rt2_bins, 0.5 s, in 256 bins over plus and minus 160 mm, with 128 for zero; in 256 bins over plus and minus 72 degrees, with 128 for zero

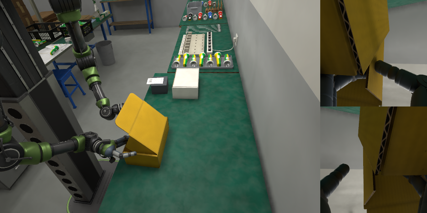R 384 -109 121, 98 21 -3, -21 95 -25, 87, tips 0 -49 145, 12 63 147, -12 48 147. L 395 115 119, 95 -30 -4, 30 92 25, 1, tips 0 9 129, 12 -10 131, -12 -7 128. Base. Camera 669 -631 796, -20 75 -63, 98 17 -11

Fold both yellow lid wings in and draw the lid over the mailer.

0 104 128 130 128 137 151 94 128 128 128 128 117 127 128 128 128 128 128 128 128 128 128 255 128 128 128 128 128 128 128 128 128 128 128 128
